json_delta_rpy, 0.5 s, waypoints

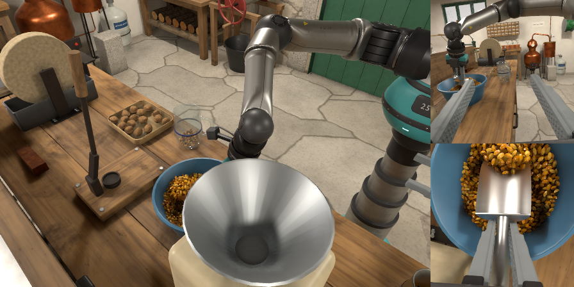R 516 -281 120, 20 -23 -95, -98 -11 -18, 17. L 259 48 240, 13 -99 7, -99 -13 1, 80. Camera 872 42 723, -54 -52 -67, -68 73 -1

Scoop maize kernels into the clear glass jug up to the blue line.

{"right": {"position": {"x": -7.1, "y": 8.8, "z": 11.0}, "rotation": {"roll": -19.7, "pitch": -3.9, "yaw": 9.3}, "grip": 0.00}, "left": {"position": {"x": 0.5, "y": -0.1, "z": 0.8}, "rotation": {"roll": -0.1, "pitch": -0.3, "yaw": 0.1}}}
